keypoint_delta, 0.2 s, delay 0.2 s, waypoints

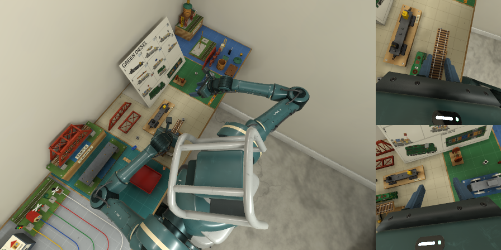R 136 908 633, -55 76 34, 52 -1 85, 70. L 27 957 396, 27 79 55, 89 1 -45, 31. Base. Camera 1057, 10 90 42, 99 -11 0

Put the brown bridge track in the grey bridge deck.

R500500500 L455493482491500504502500496 B500500500
